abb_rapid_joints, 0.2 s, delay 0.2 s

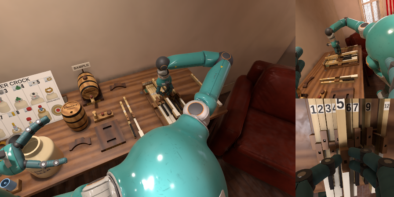R joints 108 101 -70 133 -76 94 -17, 365 -326 129, -3 -12 -99, -27 -96 13, 8, tips 0 -12 145, 12 13 146, -12 13 146. L joints 53 53 52 118 -33 95 -119, 279 272 393, -8 -99 -7, -93 10 -35, 126, tips 0 75 145, 12 -74 147, -12 -74 147. Torso joints 385. Base. Camera -116 203 893, 51 -42 -75, -64 -77 0
T_ROB_R: MoveAbsJ [107.7,101.5,-70.0,132.8,-75.7,93.8,-17.4], vmax, fine, tool0;
T_ROB_R: g_MoveTo 8.1;
T_ROB_R: Set_thumb [0.0,-12.1,145.1];
T_ROB_R: Set_index [11.5,12.9,146.3];
T_ROB_R: Set_middle [-11.5,13.2,146.1];
T_ROB_L: MoveAbsJ [53.2,52.8,51.9,117.7,-33.2,95.4,-119.3], vmax, fine, tool0;
T_ROB_L: g_MoveTo 126.1;
T_ROB_L: Set_thumb [0.0,75.1,145.4];
T_ROB_L: Set_index [11.5,-74.1,146.5];
T_ROB_L: Set_middle [-11.5,-74.1,146.5];
Set_torso [385.4];
Set_base [0.0,0.0,0.0];

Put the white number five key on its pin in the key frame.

T_ROB_R: MoveAbsJ [106.5,102.9,-70.4,133.2,-76.5,92.7,-18.6], vmax, fine, tool0;
T_ROB_R: g_MoveTo 0.0;
T_ROB_R: Set_thumb [0.0,0.3,139.8];
T_ROB_R: Set_index [11.5,3.0,142.7];
T_ROB_R: Set_middle [-11.5,4.2,142.7];
Set_base [-0.1,-0.1,0.0];
